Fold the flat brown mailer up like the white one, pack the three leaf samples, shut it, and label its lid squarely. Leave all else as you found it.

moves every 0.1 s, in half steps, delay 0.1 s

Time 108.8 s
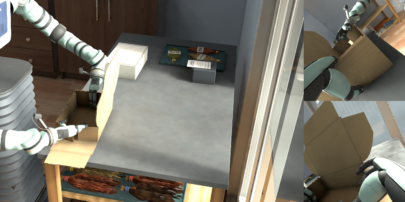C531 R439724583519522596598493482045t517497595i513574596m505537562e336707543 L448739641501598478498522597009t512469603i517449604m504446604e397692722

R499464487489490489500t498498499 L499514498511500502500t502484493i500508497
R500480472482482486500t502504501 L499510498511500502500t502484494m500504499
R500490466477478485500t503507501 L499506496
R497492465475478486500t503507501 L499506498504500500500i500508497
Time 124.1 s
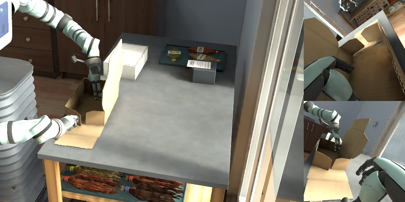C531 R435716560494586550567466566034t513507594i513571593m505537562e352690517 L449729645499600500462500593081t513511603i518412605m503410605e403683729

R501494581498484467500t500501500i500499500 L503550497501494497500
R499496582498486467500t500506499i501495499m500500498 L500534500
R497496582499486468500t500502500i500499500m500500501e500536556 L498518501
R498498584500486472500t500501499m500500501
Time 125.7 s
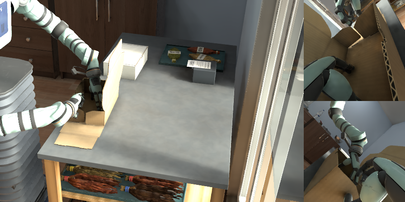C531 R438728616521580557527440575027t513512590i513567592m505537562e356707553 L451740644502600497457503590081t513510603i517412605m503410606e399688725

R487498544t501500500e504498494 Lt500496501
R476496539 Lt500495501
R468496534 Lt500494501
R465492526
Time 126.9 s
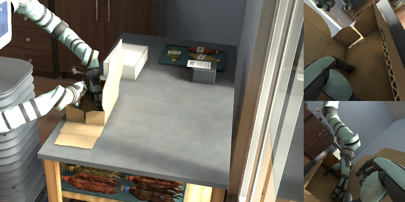C531 R441715612521584550532446578027t514512590i513567592m505537562e363702541 L451740644502600498457503590081t513508603i517412605m503410605e399688725

R499518408482508509500
R495522408481508507500 Lm500500501
R492532411481506507500
R491540416484506508500
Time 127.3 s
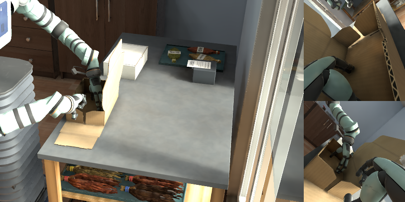C531 R441719592518591537539459583027t513512590i513567592m505537562e360697530 L451740644502600498457503590081t513508603i517412605m503410605e399688725

R491548420486506508500
R489548427488504507500 Lt501498501
R494530455491504505500
R499508485496502501500
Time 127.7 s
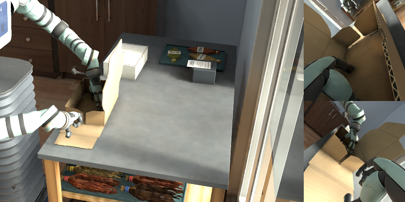C531 R439729574514596526544470585027t513512590i513567592m505537562e355694524 L451740644502600498457502590081t513508603i517412605m503410605e399688725

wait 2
Lt501498500
Lm501499501
R502500499
R504500499
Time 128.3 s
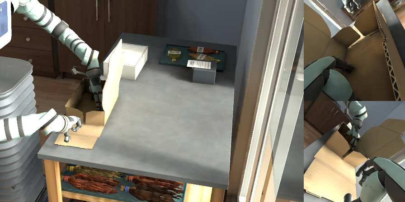C531 R438730572513596524545472585027t513512590i513567592m505537562e354694523 L451740644502600498457502590081t513508603i517412605m503411605e399688725

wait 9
Lm500499502
hold
hold
hold
hold
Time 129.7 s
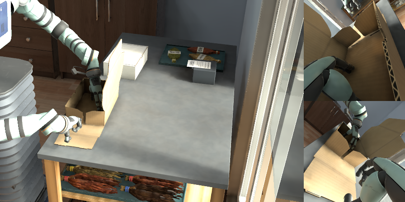C531 R439730572513596524545472585027t513512590i513567592m505537562e355694523 L451740644502600498457503590081t513508603i517412605m503410605e399688725

hold
Lm500499501
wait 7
Lt501498500m500499500
hold
hold
hold
hold
hold
Lm500499502
hold
hold
hold
Lt502498501m501499502
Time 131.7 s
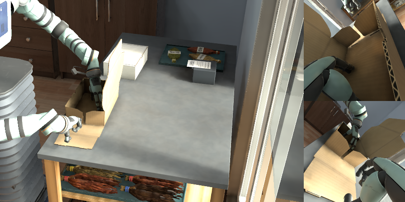C531 R439730572513596524545472585027t513512590i513567592m505537562e355694523 L451740644502600498457502590081t513508602i517412605m503410605e399688725

hold
hold
hold
Lt501498500m500499501
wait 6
Lm500499500
hold
hold
hold
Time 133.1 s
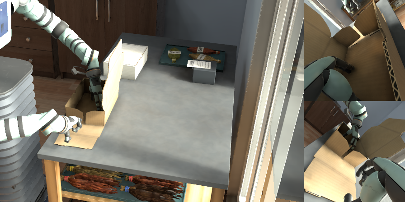C531 R439730572513596524545472585027t513512590i513567592m505537562e355694523 L451740644502600499457502590081t513508603i517412605m503410605e399688725

hold
hold
hold
Lm500499502
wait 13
Lt500499500
hold
hold
hold
hold
hold
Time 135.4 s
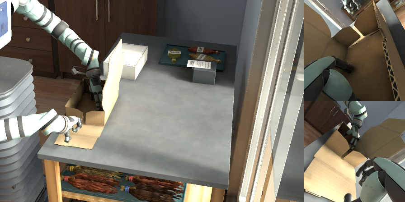C531 R439730572513596524545472585027t513512590i513567592m505537562e355694523 L451740644502600498457503590081t513508602i517412605m504410605e399688725

Lm501499501
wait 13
R500526500
R499552498
R499552498
R501540502e498516522
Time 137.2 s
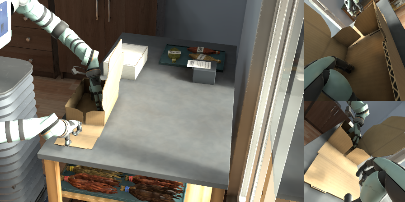C531 R439736572513596525545472585027t513512590i513567592m505537562e354696525 L451740644502600498457503590081t513508602i517412605m504410605e399688725

R503522507e501514519
R503508514 Lm500498502
R502500516
R503500514t501500500
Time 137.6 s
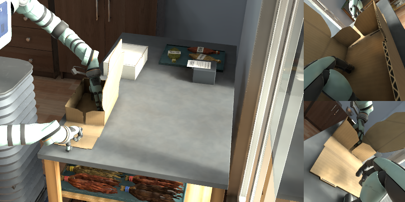C531 R439742573513596524545472585027t512512590i513567592m505537562e355698529 L451740644502600498457503590081t513508602i517412605m504410605e399688725

R504496509 Lm500498501
R503492507t501501500
R503488507
R501482508 Lm501498500
